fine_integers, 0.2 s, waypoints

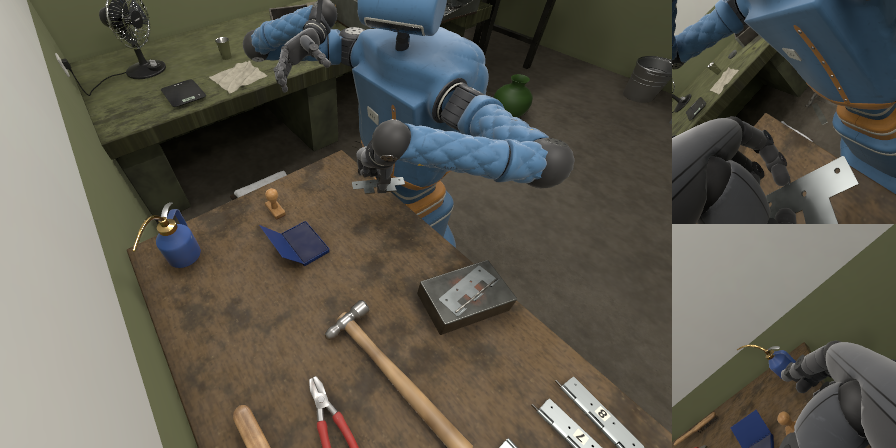R 434 -12 263, 31 91 -27, 92 -36 -18, 96, tips 17 -13 122, 29 106 123, 6 107 125, -18 107 121. L 423 279 91, 1 3 -100, 33 94 3, 10, tips 17 -27 108, 25 -63 109, 6 -45 64, -13 -42 57. Camera 842 752 675, -34 -55 -76, -82 57 -4
43364,-1184,26265,-17398,-10247,-11553,9600,1685,-1269,12194,2906,10596,12350,560,10699,12462,-1797,10678,12109,42343,27904,9124,5206,30977,482,1012,1672,-2717,10802,2539,-6286,10922,560,-4472,6378,-1347,-4202,5688

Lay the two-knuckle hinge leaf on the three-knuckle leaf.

43380,-1220,26332,-17406,-10240,-11556,9600,1682,-1267,12194,2905,10594,12350,560,10697,12462,-1797,10676,12109,42708,33721,9124,3518,31202,856,0,1810,-3505,10458,2442,-5411,10500,560,-4474,6369,-1337,-4206,5680
